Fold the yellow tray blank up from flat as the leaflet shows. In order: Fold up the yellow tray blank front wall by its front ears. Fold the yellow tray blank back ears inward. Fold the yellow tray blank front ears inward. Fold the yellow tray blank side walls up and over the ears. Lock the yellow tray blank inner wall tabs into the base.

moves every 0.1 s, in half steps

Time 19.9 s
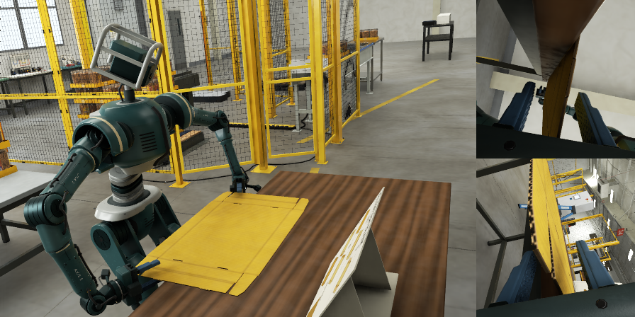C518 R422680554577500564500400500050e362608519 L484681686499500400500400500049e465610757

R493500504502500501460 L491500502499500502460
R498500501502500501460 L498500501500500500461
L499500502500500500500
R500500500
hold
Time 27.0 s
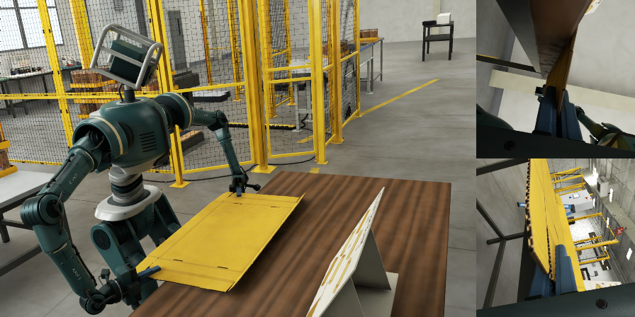C518 R422680554577500563500400500007e360608520 L484681687498499400499400501006e464610758

hold
hold
hold
hold
R485500509 L486502505502498501500
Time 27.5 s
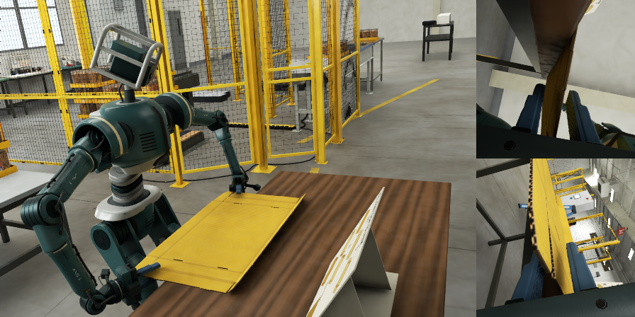C518 R422680554577500564500400500028e360608520 L484680687498499400499400501028e464610758

R457500522 L461506515
R436500533 L440506525
R431500536 L432504530
R447500528 L448502524
R474500514 L474500512
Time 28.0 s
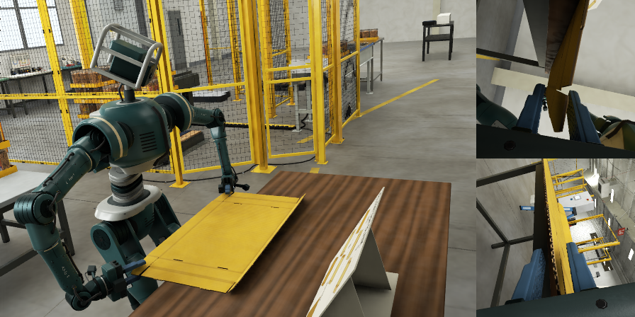C518 R409680560577500564500400500028e355606520 L471682692499500400500400500028e461608761

hold
hold
hold
R500500500500500500472 L500500500500500500472
hold
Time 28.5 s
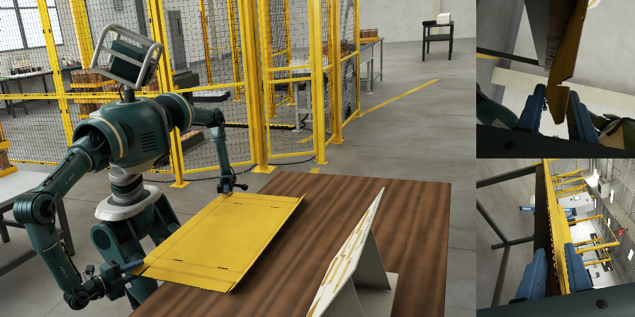C518 R408680561577500564500400500018e355606520 L470681693499500400500400500022e461608761

hold
hold
hold
hold
R502498499504500509500 L501500498504500509500
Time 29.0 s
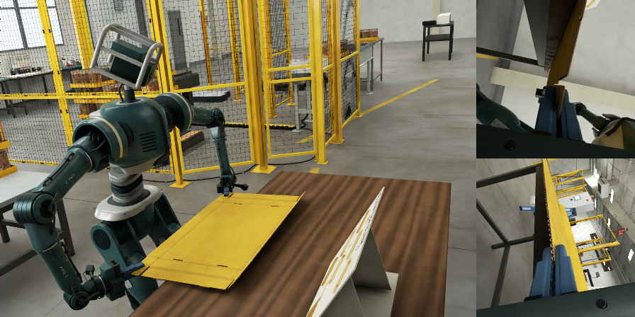C518 R408680561577501564501400500002e355606520 L470681693499499400500400501003e461608761

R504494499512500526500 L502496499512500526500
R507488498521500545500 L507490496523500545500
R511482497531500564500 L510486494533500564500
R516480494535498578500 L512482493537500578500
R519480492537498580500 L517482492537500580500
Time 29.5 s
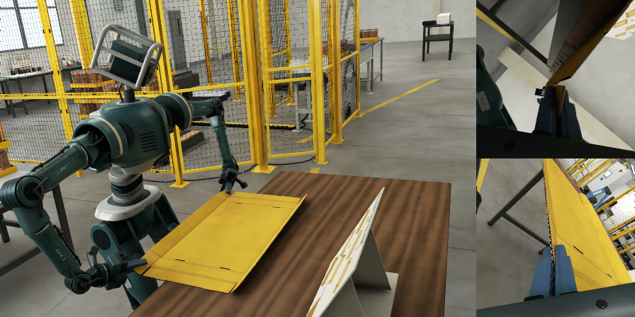C518 R410677560573520566542411481002e349594520 L472678692495519402542411481003e461596764

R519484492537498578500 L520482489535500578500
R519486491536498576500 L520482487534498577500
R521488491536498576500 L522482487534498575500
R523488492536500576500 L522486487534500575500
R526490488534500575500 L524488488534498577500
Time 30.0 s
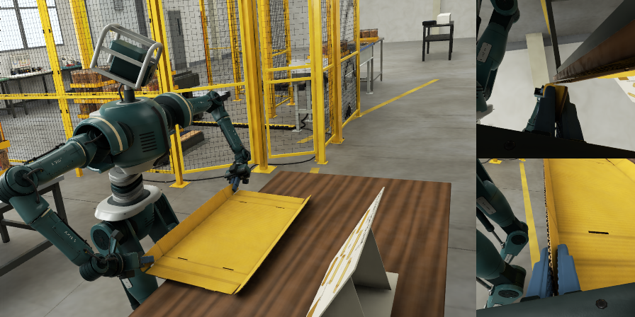C518 R416673558549540577587473459007e347588520 L478674689472540413586471458004e460589765

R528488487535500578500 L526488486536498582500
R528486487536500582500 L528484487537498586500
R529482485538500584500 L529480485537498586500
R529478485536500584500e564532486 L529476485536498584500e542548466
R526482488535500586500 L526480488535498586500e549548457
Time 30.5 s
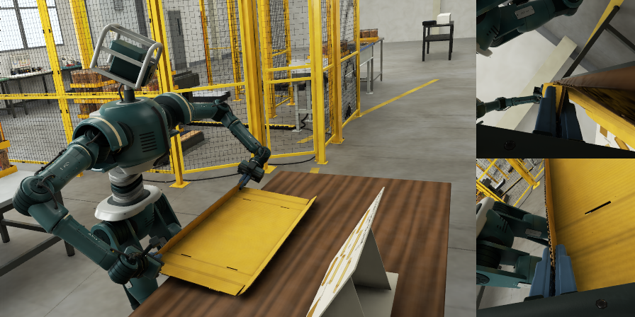C518 R423667554520536591579549463003e358596517 L485669685442537428578550463003e468599759

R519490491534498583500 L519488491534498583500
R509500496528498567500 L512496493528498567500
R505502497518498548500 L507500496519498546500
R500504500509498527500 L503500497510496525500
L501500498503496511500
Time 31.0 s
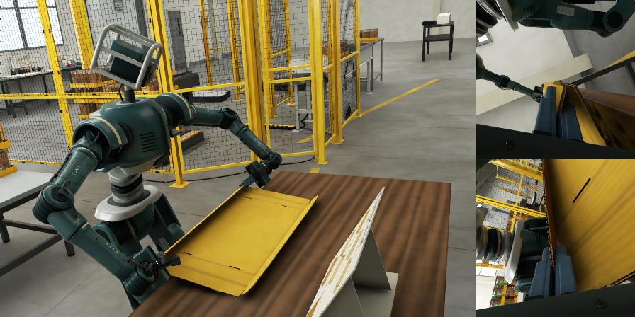C518 R426667553509523597550583475003e370602516 L487668684429525434551583477003e476607750

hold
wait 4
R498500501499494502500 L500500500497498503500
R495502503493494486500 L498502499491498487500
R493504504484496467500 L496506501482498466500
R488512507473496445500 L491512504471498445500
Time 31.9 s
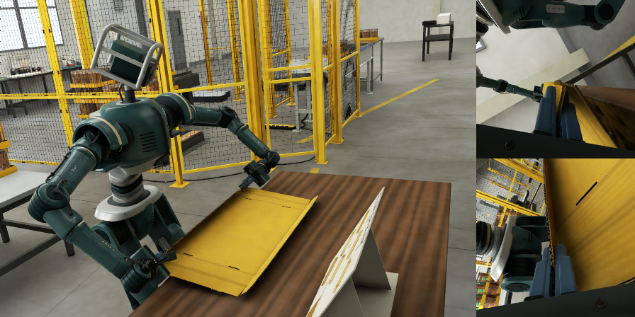C518 R425668553513529595563571470003e367601516 L487669685434530432563571470003e474606753

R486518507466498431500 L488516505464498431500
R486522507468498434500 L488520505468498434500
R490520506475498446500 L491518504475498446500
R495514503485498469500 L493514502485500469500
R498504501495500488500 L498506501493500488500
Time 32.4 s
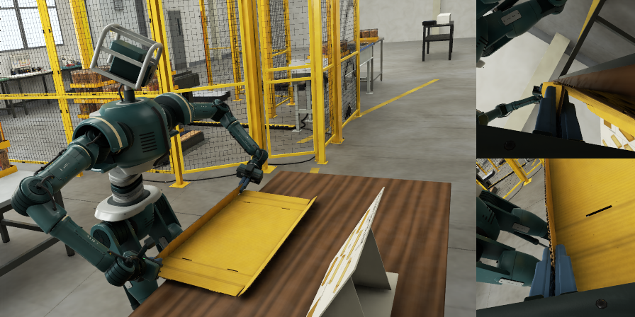C518 R422672555528540587587528460002e357596517 L484673686451541423587528459003e467599760

R500500500
L500500500500500500500
hold
R500500500500500500540 L500500500500500500540
R498500501497502495540 L500500500497500495540
R496500501495504488540 L500500500493500488540
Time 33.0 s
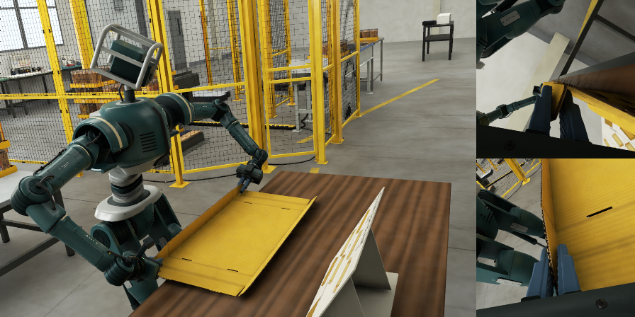C518 R422672555529541587587526459011e356596518 L484674686451541423587526459016e467599760

R496500499488496476540 L507498498490506475540
R499496498480488468540 L514496495489516464540
R498478491467490475536 L516478500501514457500
R498456483455496484500 L514456508516506455500
R507444475439484482500 L525442509523516442500
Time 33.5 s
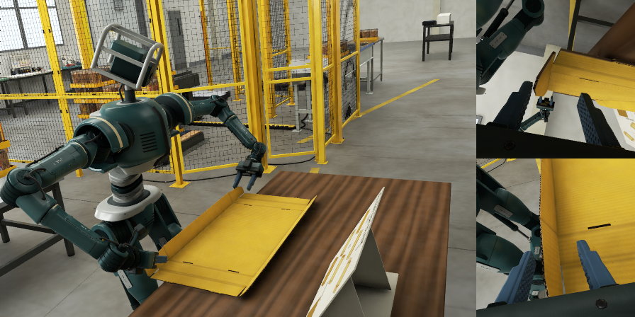C518 R421668553534554577592498461056e348588520 L487669686460554426587497451061e463591763

R525444467430464473500 L539444500525538430500
R554460460433444464500 L562458483515556425500
R571478457441430458500 L576476470505570427500
R582490457450420456500 L584488464497578431500
R584492456453416459500 L586492463496582437500
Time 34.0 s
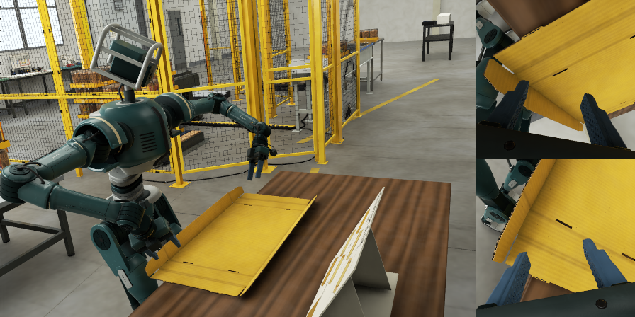C518 R435658543525582552588459522065e351588519 L503660681474582448536459416065e467592761

R584494456456414462500e582530478 L585494460497586441500e564546446
R586496456458412462500e585524483 L585496458498588444500
R588498457462410465500e594522488 L588498457497590448500
R589504459463408468500 L588504457498590452500
R592508458466406470500 L588508455498592454500
